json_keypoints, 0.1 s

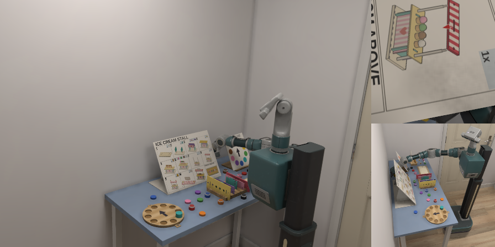R 796 -197 36, 31 -32 -90, 73 69 0, 26, tips 7 18 123, 15 76 125, 6 43 74, -10 40 66, -21 39 60. Base. Camera -871 1117 910, 79 -54 -28, -55 -83 4
{"arm": {"points": [759.7, -158.6, 143.4, 779.6, -213.1, 35.9, 813.1, -181.5, 35.9], "thumb": [7.3, 18.4, 123.4], "index": [15.4, 75.6, 125.1], "middle": [6.4, 43.5, 74.3], "ring": [-9.7, 40.2, 65.8], "little": [-21.1, 38.6, 59.9]}, "base": [0.0, 0.0, 0.000]}

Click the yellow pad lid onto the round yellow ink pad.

{"arm": {"points": [757.7, -163.2, 125.8, 777.0, -215.4, 17.1, 809.6, -184.7, 17.4], "thumb": [30.8, 19.7, 124.4], "middle": [6.4, 43.5, 74.4], "ring": [-9.7, 40.3, 65.5], "little": [-20.9, 38.6, 60.0]}}
